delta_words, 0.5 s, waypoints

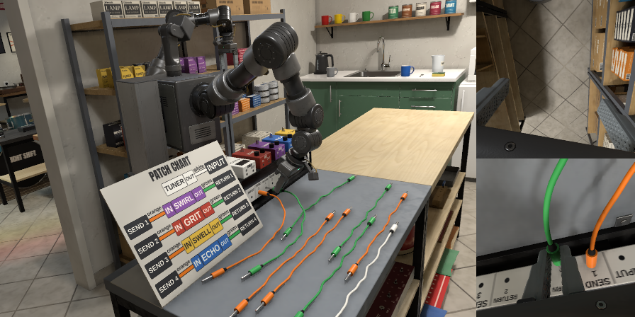R 96 511 1198, -42 85 31, -59 0 -80, 13. L -62 171 2073, 0 100 0, -61 0 80, 110. Base. Camera 576, -3 31 95, 100 9 0

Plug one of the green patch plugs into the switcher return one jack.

R left 29 away 21 close 13 L right 0 B500500500
